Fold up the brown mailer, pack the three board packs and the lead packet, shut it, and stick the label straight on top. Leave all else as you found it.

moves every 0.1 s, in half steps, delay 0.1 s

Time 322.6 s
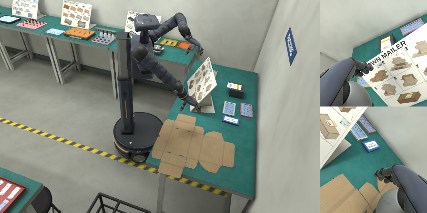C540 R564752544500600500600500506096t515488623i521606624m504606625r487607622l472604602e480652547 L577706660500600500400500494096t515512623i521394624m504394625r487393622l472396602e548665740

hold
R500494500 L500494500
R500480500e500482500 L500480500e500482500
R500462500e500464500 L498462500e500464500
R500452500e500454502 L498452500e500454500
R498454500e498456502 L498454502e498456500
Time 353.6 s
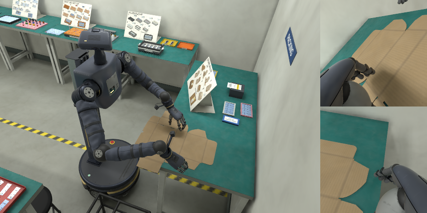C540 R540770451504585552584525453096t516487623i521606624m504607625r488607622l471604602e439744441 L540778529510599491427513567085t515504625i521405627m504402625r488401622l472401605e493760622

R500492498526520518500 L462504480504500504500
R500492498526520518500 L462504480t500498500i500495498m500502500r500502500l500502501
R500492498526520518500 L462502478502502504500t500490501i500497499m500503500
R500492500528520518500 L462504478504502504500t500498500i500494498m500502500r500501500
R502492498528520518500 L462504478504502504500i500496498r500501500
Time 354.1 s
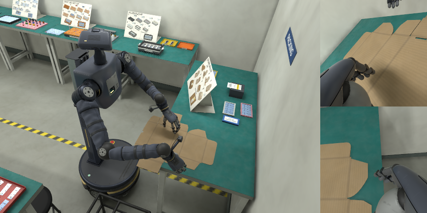C540 R540767452503570572568551447096t516487623i521606624m504607625r488607622l471604602e444742443 L529779523507600494427509568077t515498625i521405627m504405625r487404621l472404606e491763616

R500494498526520518500 L462504480504502504500t500503499i500500498m500501500r500502500l500501500
R500492500526518518500 L462504480t500495501i500494499
R498492500526518518500 L464504480502502504500t500484501i501500500m500505500r500502500l500501501
R498494500526520518500 L464504478504502504500t499500500i501501499m500501500
R500494498526520518500 L464504480504500504500t500505499i500503499l500501501
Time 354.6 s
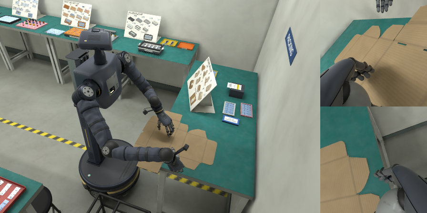C540 R540764452507551586547574452096t516487623i521606624m504607625r488607622l471604602e448740444 L519781517503600497428504569070t515491625i521404627m504409625r488406621l472405607e489765609

R500496498526520518500 L466504480m500499500r500501500
R500500498526520518500 L472504484502502502500t500502500i500501500
R504508496526520518500 L484506492t500501500i500503500
R508514492528520518500 L494508498
R508518492528518518500 L500510500
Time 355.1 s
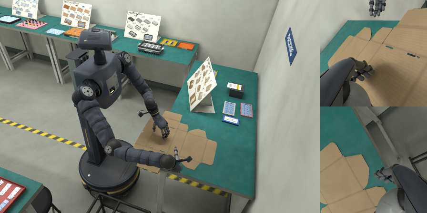C540 R541765451517529594525591467096t516487623i521606624m504607625r488607622l471604602e452738446 L513782514501600499428502570076t515499625i521407625m504407625r488407621l472406607e487766606

R508520492526518518500 L500510500
R508518492526520518500 L500508500
R508518492526520518500 L500508500
R508518492526520518500 L500510502
R508518494524518518500 L500510502
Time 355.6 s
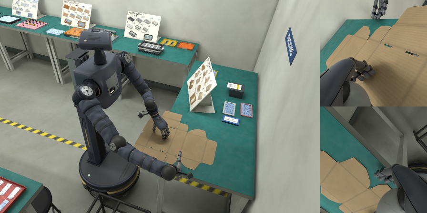C540 R544769449531509594503599489096t516487623i521606624m504607625r488607622l471604602e458733449 L513785514501600498428502570076t515499625i521408625m504407625r488407621l472406607e486767606

R504510498514512510500 L498504502498500492500
R502504500 L496502502496500484500
L494502502494500482500
R502500500 L494502502492500482500
R502502502 L494504502492500480500t500499500e490504524
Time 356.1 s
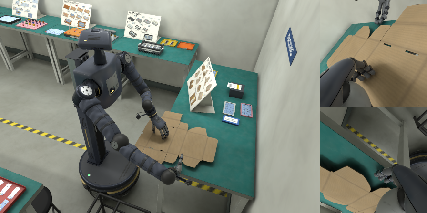C540 R544770449536505593499600495096t516487623i521606624m504607625r488607622l471604602e460732449 L513785514514599494429514569077t515499624i521408625m504408625r488407621l472406607e484768610

L494502502494500482500
L496502502496500488500
hold
hold
hold
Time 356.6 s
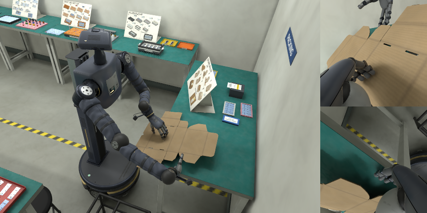C540 R545771449536505593499600495096t516487623i521606624m504607625r488607622l471604602e460732449 L512785514522597492431522569076t515499624i521408625m504408625r488407621l472406607e482769612

Lt500499500
hold
R504502512t499501501i500499501m500498500r500498500
R514502534
R521502552t500502501i500497501m500498500r500498500l501499501
R521504558t500502501i500499500
R521504556t500503501i500499500m500498500r500498500l500498501
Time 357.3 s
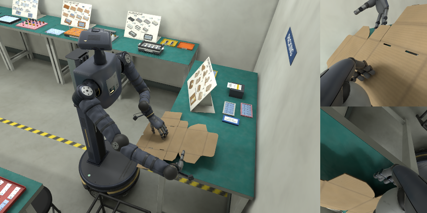C540 R548771459536505593499600495096t515489623i521601626m504605625r488605622l472603603e460737453 L512785514522597492431522569076t515499624i521408625m504408625r488407621l472406607e482769612

R523504556i500501500
R523504556t500502501m499500500r500498500l500499500 Lt501498500
R521504558t500507501i500502499m500499500l500501500
R518502546t500513503i500497501m500497501 L500504498502500506500
R508500524502498496500t500519503i500494501m500495500l499501500 L500504494510500516500
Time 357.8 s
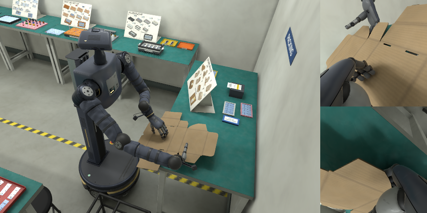C540 R554772472536505593499600495091t515495625i520599626m504602625r488602622l473600605e461741458 L512785514522597492431522569075t515498624i521408625m504408625r488407621l472406607e482769612

R500498506504496494500t500516502i500495501r500496500l499501500 L498506490514500526500
R498498498504496494500 L498506488516500530500t500501500
R496496498502496492500t500482497i501508498m500503500r500501500 L494508486518500530500
R496496498502496492500i501510497m501504500 L494512486520500530500
R496496496504494490500t500485497i501509497m501502500r500502500l500499501 L492514490516500528500
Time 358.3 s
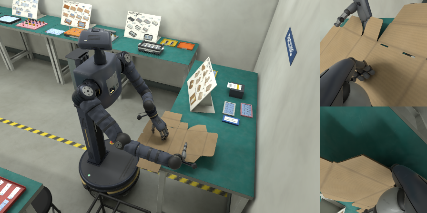C540 R553771474532500595506600498088t515498626i521600626m504600626r488601622l472602603e461742460 L512784512498600505427495569075t515498624i519407625m503408625r488407621l472406607e487766600

R490494496506488484500 L492516494510502518500
R486494496510482478500t499500500i500498501r500495500l501500500 Lm502500501
R484494496512482476500t499500500m500499500r500499500l500498501 Li503501500
R484494498512482476500t500502500i499495501m499500500l499499500 Li503501501m502499502
R482496498510482476500t501508501i499494501m500498500r499498501l499500500 Li504501501m502499502
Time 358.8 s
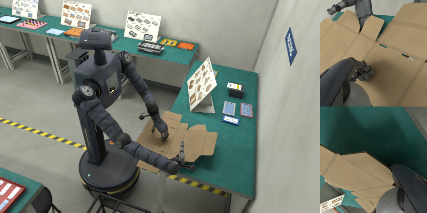C540 R549770473517486598525596510092t515494625i521601626m504601625r488602621l472601604e462740459 L511784511493599507428490568075t515498624i520408625m503409625r488407621l472406607e488765598

R484496500508486482500t500510502i500494501r499498501l499505497
R490498500504492492500t500498500i500499500r499498500l500501500 Li503500500m502498501
Rt500494499m499498500r500498500l500497502
Ri499500500 Lm503497501
Rm499497500r500497500
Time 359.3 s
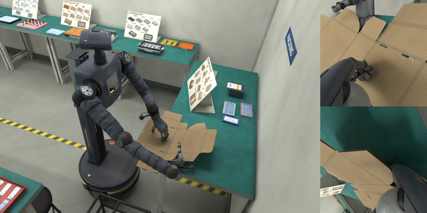C540 R546769473509481598533593515090t515495625i521600625m504601625r488601621l472601604e464738459 L511784511493600507428490568075t515498624i522408625m504409625r488407621l472406607e488765598

Lm503497502
hold
R494500500500498496500m499496500r499497501 L492518498t500497500i500502500m500500501r500504500l500503501
R484496504496494482500 L496520496t500486500i499507500m500504500
R474492506492490472500t500499500 L498520494t501475499i499513500m500507500r500506500l500505501
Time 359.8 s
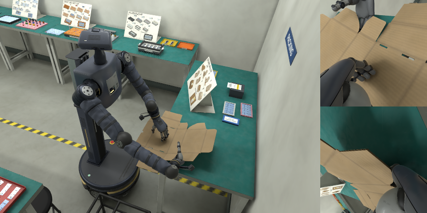C540 R545768473506482598539591514091t515494625i521600625m504600625r487600621l472600605e461741459 L512784511493600507428490568068t515494624i521410625m503411625r488410621l473410609e488765597

R468490510492488468500e456542494 L500520494t502463493i499522499m501512499r500506500l500503500
R468490510492490466500e458540496 L500520496t502470493i500522499m501513499r500508500l499506500
R468490512492490466500m499497501e462536498 L500520498t499513502i501504501m500503501r500506500
R470490512492490468500i500499500m500498501r500501500l500501500e468530502 L502520500t498521505i501500501m500503501r500505500l499500498
R470494512492490468500r500502500 L502520500i501496502r500506500l499501499
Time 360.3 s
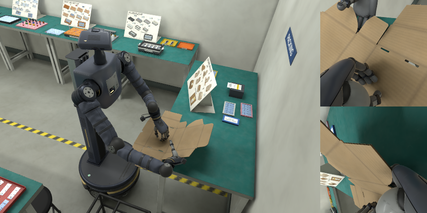C540 R536766476492490599565575512093t515493625i521601625m504601625r487599622l472600605e451751458 L513784508492599507429489569035t516477624i521429624m504425624r488420621l472418610e489764596

R472498510490490466500t500499500i499500501m500499501r501503500l500501499 L504518498t499501500i500499501m500503501l500504500
R474508510490492466500l500502499 L506518496t500496500i500497501m499498501r500506500l501508500
R474514508490494466500t500498500i499499501m499499501r500503500l500503498 L506518496t501486497i500501500m500500501r500507500l501509500
R472516508488494466500m499499500 L506518498t502473493i500507499m500503500r500507500l500507500
R472516508488496466500t500498500i500497501m500501500l499503498 L506518496t502474492i500508499m500503500r500505500l500505500
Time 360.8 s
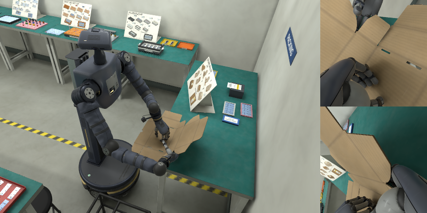C540 R529768478485504599585551511096t515492624i521605624m503601626r487603622l473599605e442758460 L514785507491599508429488569016t516466622i521437623m504432623r488430621l473428609e489764594

R472516508490496464500 L506516496t503472487i500514496m500506499r500504500l500504500
R474516508488494466500t500498500m501503500r500501500l499504498 L504516500t502487495i500509498m500504500r500505500l500505500
R478514508486492468500m500502499 L502514500t501491496i499509498m500504500r500504501l500505500
R482510504484488470500 L500514502502500500500t501498500i499504500m500501501l500504500
R490508500482482474500 L500514502500498498500t500503502i500501501m500499502
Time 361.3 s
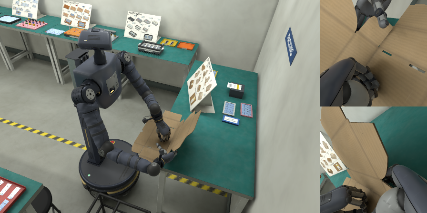C540 R523771479483521596597522512096t515490624i521605625m504604625r487604622l472602603e436762462 L516785505491599508429488569000t516451617i521444622m504440622r488438622l472435609e490763593

R496506496480480476500i500498501m500501500r500501500l500501499 L500514504498496498500t500510504i501496502m500497502
R498506496478480476500 L500516504498498498500t499513504i501493503m500496502
R498506496476480476500 L498516504498498498500
R498504496476478476500 L498516504498498498500t501498500i500497502m500498502
R500504496478478476500t500499500m500501500r500501500l499504498 L498516504498498496500t502484495i500502500m500501501
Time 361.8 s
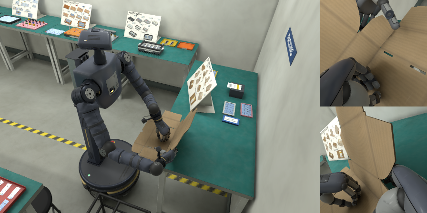C540 R522773477474544586596503528096t515489623i520606624m504605625r487605622l473600604e440759459 L516785505494600504427493568006t515463622i521445622m505440622r488438622l472436609e488764595

R498504496478478478500 L498516504498498496500t503477490i500506498m500503500
R498504498476480476500 L498516506500498498500t502485493i500504499m500501500
R496504498476480476500 L498516506500498498500t500514504i500490504m499497503
R496504498478478476500i501498501 L498516506498498498500i500489505m499495504
R496504496478478476500 L498516506498496498500t500513504i500487505m499494504
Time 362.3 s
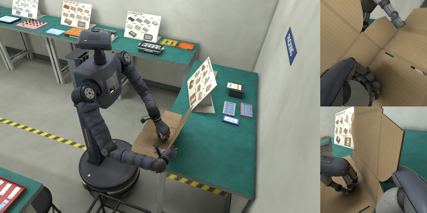C540 R522774475472566569588489546096t515488623i521606624m504606625r487606622l472604602e443755457 L516785506498600501426498567003t515462622i521446623m504442623r488438622l472436609e487765596

R498504496476480476500 L500518504498496496500i500486504
R498504498476480476500t500499500 L500518504494496490500t500506502i500486503m500494503
R500502498476478478500 L500520506492496486500t500506502i500486503
R500502498476478478500 L498520506490496484500t500506502i500490502m500495502
R502500500478480476500 L498520506486494482500t500506503i500499500
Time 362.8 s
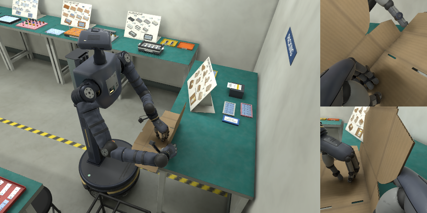C540 R521775474478585549574482565096t515488623i521605624m504606625r487606622l472604602e443754455 L515785506509599493424512564017t515465623i521431627m504436627r488438622l472436609e484768601

R500500500478480476500 L498520508486494482500t500503502i500508499m500503499
R500500498478478476500i502499500 L498522506486494480500t500496499i500511497m500506497
R502502498478478476500 L500522504486494480500t499504501i500505499m500503499
R502502498476480478500 L502522504486494480500e476512532
R500502498476480478500i502501500 L502518502484494478500t499509503m500499500
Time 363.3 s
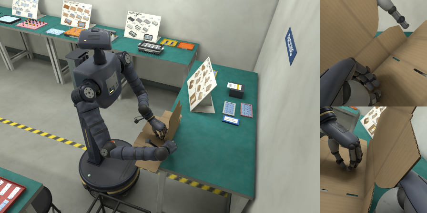C540 R522774473492596528555481581096t515488623i521602625m504606625r487606622l472604602e442753453 L515784507527594479425534557008t515462622i521439625m504439626r488438622l472436609e477771608

R498504498478480478500i502503499 L502518504484494478500t499510503
R496504498480480478500 L500520504486494478500t499510503
R494506500484484484500i502502499 L500520504486492478500t499512503
R488508502 L500520504484488474500t499513503
R484512504i502502499 L500520504482486470500t498514504
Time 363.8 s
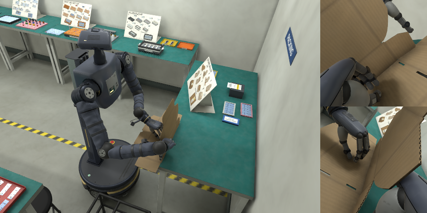C540 R522774472506599513540485590096t515488623i521604625m504606625r487606622l472604602e440754452 L515784507545584469430555546008t516462623i521439626m504439625r488438622l472436609e470774612

R480516506 L498518502482486470500t498515504e460510504
R478522506 L498518502484484470500t497517504e470508498
R478530506498498502500 L500518502484484468500t497519504e476506490
R486526504i504501500 L502518500492490480500t497520503
R504512498 L506518500504500504500t497522503
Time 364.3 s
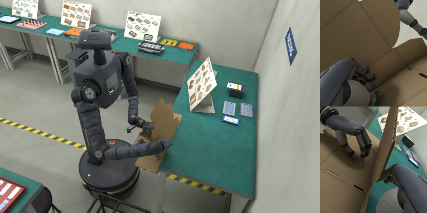C540 R517776474507599514541484590096t515488623i519608623m504606625r487606622l472604602e434757452 L514783508571561465445579527007t516461623i521439626m504439625r488438622l472436609e460776612

R520502494498498506500i505499501 L512518498512508520500t497523503
R526496492498498510500 L512516498516510526500t497525504
R526498492500496514500i505498501 L512516498520510528500t497525504
R526500492504496518500i504498501 L510516498520510528500t497527503
R526500492506496522500 L510518498520510530500t497527503
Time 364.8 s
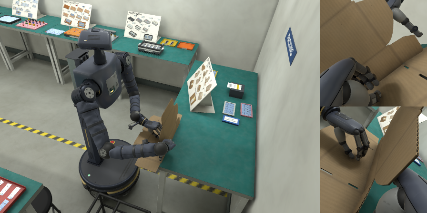C540 R523775472498599516540486590096t515488623i523606624m504606625r487606622l472604602e443751452 L515784507553579468432561540009t515463623i521439626m504439625r488438622l472436609e464776612

R526500490504496524500 L508520498520510530500t497528503
R528502488504500522500t500502500i499499500m500499500r500499500l500499500 L506520498520510528500t497529503
R532504484506508520500t500507502i498496501m500497500 L504522500518508524500t498530503
R536508482506516520500t500519504i498489503m500492501r500497500l500498501 L502522500516508520500t498531503e532490490
R538510478504522520500t500501500i499499500m500498500l500497502 L502522500516508518500t498531503
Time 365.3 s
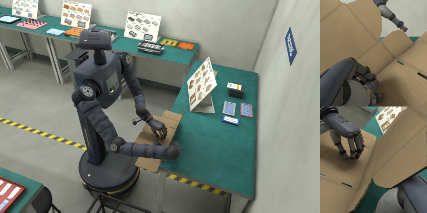C540 R530776468479595522547490588090t515496625i522600626m504602625r487605622l472603603e458741455 L516784506531592476425539553010t515463623i521439626m504439625r488438622l472436609e473773608

R532508482504520516500 L500524502514506514500t498532503
R518504490502512508500t500491498l500500501 L498524504
Lt498532503
Rt500499500 Lt499533503
hold
